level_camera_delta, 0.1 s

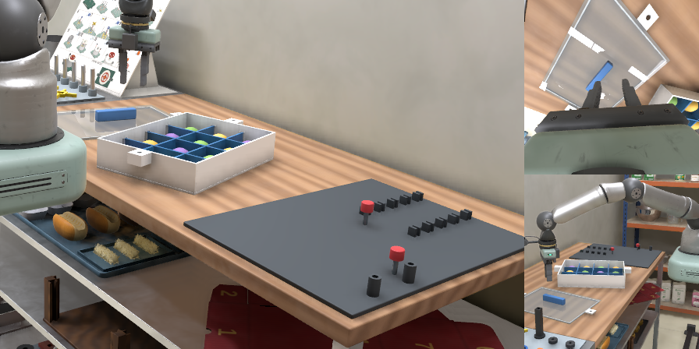R -272 391 1838, 0 100 0, 99 0 -17, 38. Base. Camera 499, 3 31 95, 100 -8 0

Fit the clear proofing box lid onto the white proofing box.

R492498499500519500500 B500500500
